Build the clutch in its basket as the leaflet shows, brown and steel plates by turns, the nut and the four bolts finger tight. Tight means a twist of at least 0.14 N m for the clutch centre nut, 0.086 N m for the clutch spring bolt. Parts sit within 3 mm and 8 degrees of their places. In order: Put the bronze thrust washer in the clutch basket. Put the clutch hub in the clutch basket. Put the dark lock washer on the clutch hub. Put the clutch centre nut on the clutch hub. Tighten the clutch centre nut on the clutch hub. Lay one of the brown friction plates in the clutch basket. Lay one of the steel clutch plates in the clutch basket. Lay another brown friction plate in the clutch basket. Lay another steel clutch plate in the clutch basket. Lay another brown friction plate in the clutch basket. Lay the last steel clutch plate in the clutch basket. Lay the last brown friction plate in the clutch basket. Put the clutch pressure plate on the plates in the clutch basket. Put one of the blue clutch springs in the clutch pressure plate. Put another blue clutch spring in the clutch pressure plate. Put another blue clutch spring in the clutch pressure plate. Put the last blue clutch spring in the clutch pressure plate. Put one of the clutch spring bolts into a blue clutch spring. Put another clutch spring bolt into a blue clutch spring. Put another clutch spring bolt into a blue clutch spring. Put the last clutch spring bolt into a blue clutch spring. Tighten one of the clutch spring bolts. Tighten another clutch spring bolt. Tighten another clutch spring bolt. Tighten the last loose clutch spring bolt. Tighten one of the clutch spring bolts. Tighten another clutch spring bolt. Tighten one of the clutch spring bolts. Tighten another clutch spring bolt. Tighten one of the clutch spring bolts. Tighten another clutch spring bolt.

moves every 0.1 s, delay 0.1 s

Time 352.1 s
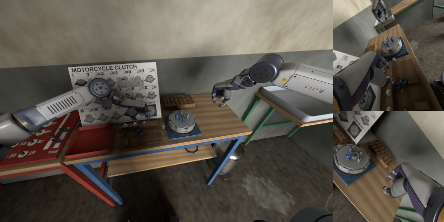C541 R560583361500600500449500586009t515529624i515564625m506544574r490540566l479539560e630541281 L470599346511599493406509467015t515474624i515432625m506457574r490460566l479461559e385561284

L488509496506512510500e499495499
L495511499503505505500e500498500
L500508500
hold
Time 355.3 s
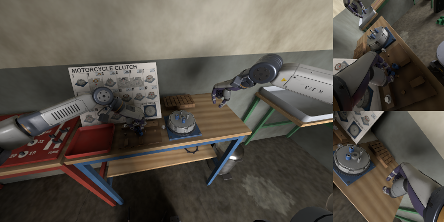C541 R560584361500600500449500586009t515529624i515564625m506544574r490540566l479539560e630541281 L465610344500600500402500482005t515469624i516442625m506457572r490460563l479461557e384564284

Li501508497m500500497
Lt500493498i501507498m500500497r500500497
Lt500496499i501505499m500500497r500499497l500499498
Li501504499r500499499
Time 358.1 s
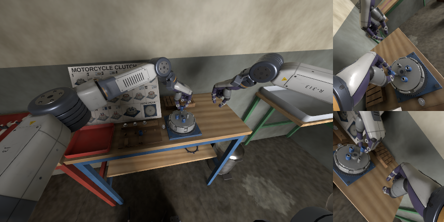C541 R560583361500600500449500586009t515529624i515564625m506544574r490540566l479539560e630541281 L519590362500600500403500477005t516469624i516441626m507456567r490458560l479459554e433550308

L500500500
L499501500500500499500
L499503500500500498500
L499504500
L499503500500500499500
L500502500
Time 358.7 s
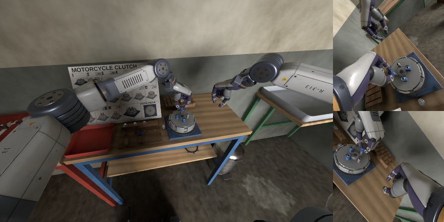C541 R560583361500600500449500586009t515529624i515564625m506544574r490540566l479539560e630541281 L519591362502600500403502477005t516469624i516441626m507456567r490458560l479459554e432552308

L501502500
L501503500
L500503500
L500504500
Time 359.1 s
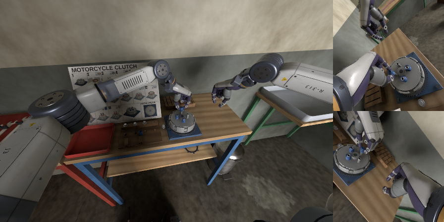C541 R560583361500600500449500586009t515529624i515564625m506544574r490540566l479539560e630541281 L519592362502600500403502477005t516469624i516441626m507456567r490458560l479459554e431552308

L500505500
L500506500
L500506500
L500506500
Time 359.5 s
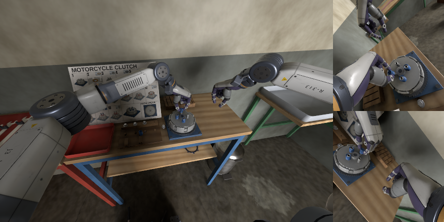C541 R560583361500600500449500586009t515529624i515564625m506544574r490540566l479539560e630541281 L519594362502600500403502477005t516469624i516441626m507456567r490458560l479459554e431554308

L500506500
L500506500
L500505500
L500503500
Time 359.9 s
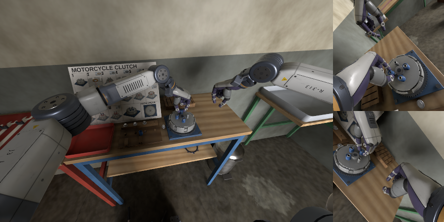C541 R560583361500600500449500586009t515529624i515564625m506544574r490540566l479539560e630541281 L519596362502600500403502477005t516469624i516441626m507456567r490458560l479459554e431555308

hold
hold
hold
Lt500498499i501502499
Lt501500500i500501500
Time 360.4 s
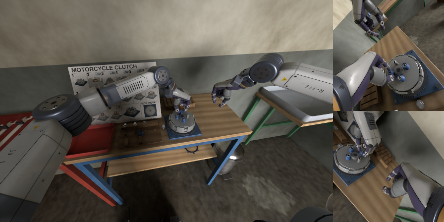C541 R560583361500600500449500586009t515529624i515564625m506544574r490540566l479539560e630541281 L519597362502600500403502477005t516469624i516441626m507456567r490458560l479459554e431555308

Lt500502500i500498500
Lt500504500i499496500
Lt499506500i499492499m500500502r500500502l500501501
Lt499504500m500501503l500502503
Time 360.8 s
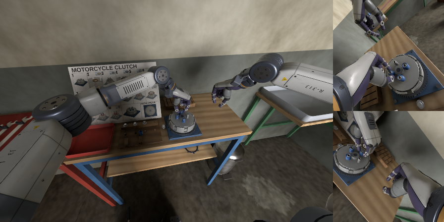C541 R560583361500600500449500586009t515529624i515564625m506544574r490540566l479539560e630541281 L519597362502600500403502477009t516471624i515438626m507456567r490458560l479459554e431555308

Lt500501500i500496500m500501504l500501504
Lt500499500m500501503r500500502l500500504
Lm500500502r500500502l501500502
Li500501500m500500502r500500502l501500502
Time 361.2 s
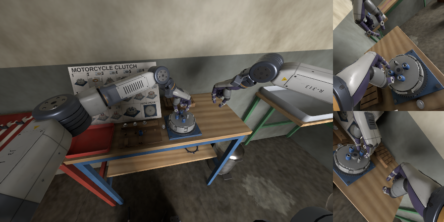C541 R560583361500600500449500586009t515529624i515564625m506544574r490540566l479539560e630541281 L519597362502600500403502477014t515473624i515433626m507457572r490459564l479461559e431555308

Lr500500502
L500498500m500499502
L500496500r500501501
L500493500r500501501
L500491499
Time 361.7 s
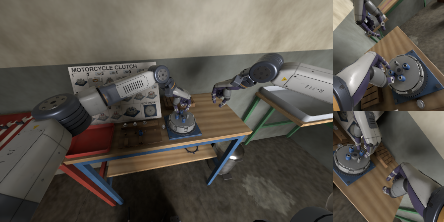C541 R560583361500600500449500586009t515529624i515564625m506544574r490540566l479539560e630541281 L519596362502600500403502477014t515473624i515433626m507457574r490459565l479461560e431555308

L500489500
L500491500
hold
hold
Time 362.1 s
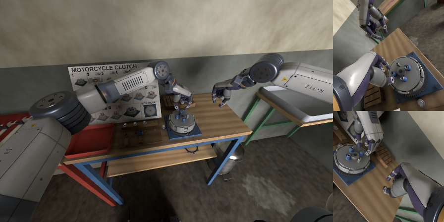C541 R560583361500600500449500586009t515529624i515564625m506544574r490540566l479539560e630541281 L519592362502600500403502477014t515473624i515433626m507457574r490460566l479461560e431553308

hold
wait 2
L488500495t500501501i500499500e485496497
L474500488
L458500482500501500500t500501500
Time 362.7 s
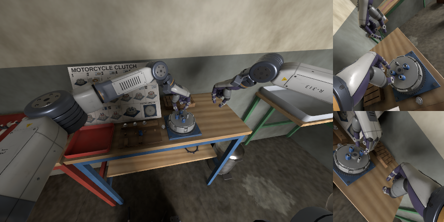C541 R560583361500600500449500586009t515529624i515564625m506544574r490540566l479539560e630541281 L514592360502600501403502477015t515474625i515432626m507457574r490460566l479461560e425552306

L449500477
L445500475500502501500e444501478
L445500475500502501500e449500476
Re500503501 L445504475499502501500e451503472
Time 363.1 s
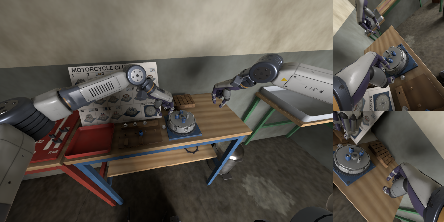C541 R560583361500600500449500586009t515529624i515564625m506544574r490540566l479539560e630541281 L492592350501600501402502480015t515474624i515432626m507457574r490460566l479461560e403553298

L446508475499502501500
L451515478
L458524481499501501500
L474524489
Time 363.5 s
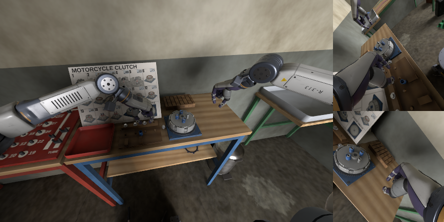C541 R561583361500600500449500586009t515529624i515564625m506544574r490540566l479539560e631541281 L472598340501600501402501481015t515475624i515432626m507457574r490460566l479461560e386558285

L489519495
L499510499
L500503500
hold
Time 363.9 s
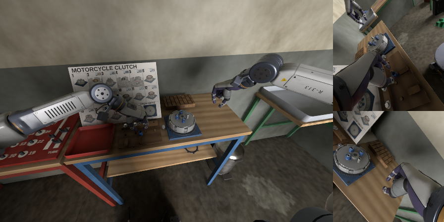C541 R560584361500600500449500586009t515529624i515564625m506544574r490540566l479539560e630541281 L469603339500600500402500482015t515475624i515432626m507457574r490460566l479461560e384561283

hold
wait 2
L500502500
L500506499500501500500
L500509499e499501499
